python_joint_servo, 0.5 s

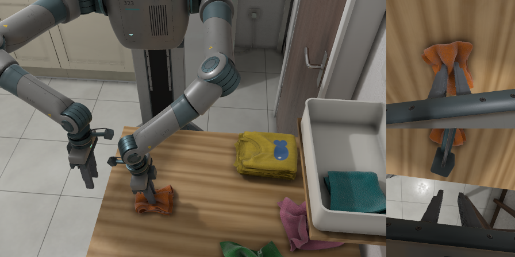R joints 98 30 -113 96 90 -68 -20, 653 -154 137, 10 0 -99, 99 -7 10, 36. L joints 91 5 -122 76 96 -67 -22, 647 32 26, 1 16 -99, -100 3 0, 16. Torso joints 726. Base. Camera 1388 198 1184, -68 -2 -74, -2 100 -1
right.servo_j([1.719, 0.518, -1.973, 1.683, 1.562, -1.189, -0.342])
right.gripper.move(0.036)
left.servo_j([1.588, 0.088, -2.135, 1.319, 1.670, -1.175, -0.392])
left.gripper.move(0.016)
torso.move(0.726)
base.move(0.000, 0.000, 0.000)

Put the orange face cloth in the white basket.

right.servo_j([1.720, 0.518, -1.973, 1.684, 1.562, -1.189, -0.341])
left.servo_j([1.614, 0.105, -2.123, 1.351, 1.677, -1.192, -0.387])
left.gripper.move(0.008)
